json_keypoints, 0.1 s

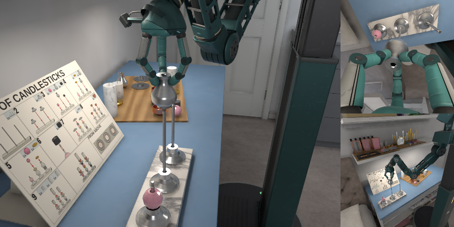R 269 464 1074, -4 10 -99, -64 -76 -5, 21, tips 0 -22 152, 12 7 148, -18 10 152. Base. Camera 112 1040 1285, 21 -87 -45, -97 -24 1
{"arm": {"points": [273.2, 451.8, 1193.1, 282.1, 479.2, 1074.9, 255.7, 447.9, 1072.7], "thumb": [0.0, -22.2, 151.9], "index": [11.6, 6.7, 148.5], "middle": [-17.9, 10.3, 151.8]}, "base": [0.0, 0.0, 0.000]}

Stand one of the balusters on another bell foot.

{"arm": {"points": [273.4, 450.8, 1189.0, 277.4, 472.6, 1070.3, 260.8, 452.9, 1069.0], "thumb": [0.0, -9.7, 146.8], "index": [8.8, -0.2, 145.6], "middle": [-7.8, -2.7, 144.8]}, "base": [-0.1, 0.0, 0.000]}
